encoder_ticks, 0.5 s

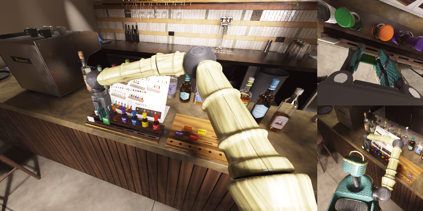R joints 109 12 66 82 112 74 -82, 797 103 99, -2 -1 -100, -57 -82 2, 43. Torso joints 673. Base. Head -16 36. Camera 135 -24 617, 78 -22 -59, -27 -96 0
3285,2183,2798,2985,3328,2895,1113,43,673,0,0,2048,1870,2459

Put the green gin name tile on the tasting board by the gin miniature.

3248,2111,2804,2863,3327,2904,1074,32,673,0,0,2048,1870,2459
